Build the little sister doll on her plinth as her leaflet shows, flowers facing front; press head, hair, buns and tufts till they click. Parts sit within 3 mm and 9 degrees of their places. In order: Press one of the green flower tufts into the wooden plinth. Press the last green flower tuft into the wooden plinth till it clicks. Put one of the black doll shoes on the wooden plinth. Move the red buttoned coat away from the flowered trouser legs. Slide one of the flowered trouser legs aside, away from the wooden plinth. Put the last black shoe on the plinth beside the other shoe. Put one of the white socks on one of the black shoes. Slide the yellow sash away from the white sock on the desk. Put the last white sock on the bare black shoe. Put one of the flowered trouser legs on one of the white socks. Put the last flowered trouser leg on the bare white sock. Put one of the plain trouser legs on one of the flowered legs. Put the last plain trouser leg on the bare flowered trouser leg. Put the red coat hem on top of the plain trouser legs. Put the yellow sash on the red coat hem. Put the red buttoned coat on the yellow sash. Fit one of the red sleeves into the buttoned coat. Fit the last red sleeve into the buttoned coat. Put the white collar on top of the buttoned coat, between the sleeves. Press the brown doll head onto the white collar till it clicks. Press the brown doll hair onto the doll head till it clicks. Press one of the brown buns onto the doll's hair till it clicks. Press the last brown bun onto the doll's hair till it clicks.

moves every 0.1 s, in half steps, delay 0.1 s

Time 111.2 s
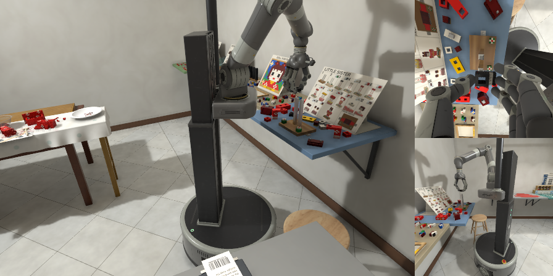C527 R612602587500600500407500464042t500470676i530558684m500535679r470558684e561495511

R500512500i500502499r500502499
R500512500r500493503
R500514500t500496501i500522484m500502501r500522485
R500512500r500522486
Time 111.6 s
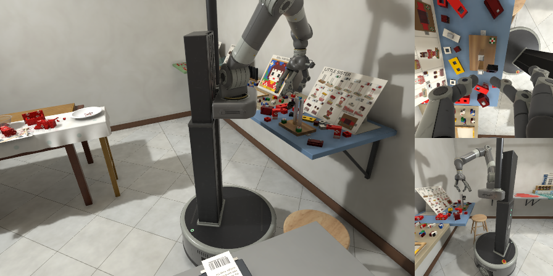C527 R612605587500600500407500464022t500477674i530601674m500522676r470600674e562496512

R500512500i500518487r500519487
R500510500i500507494r500507494
R500508500t500498500
hold
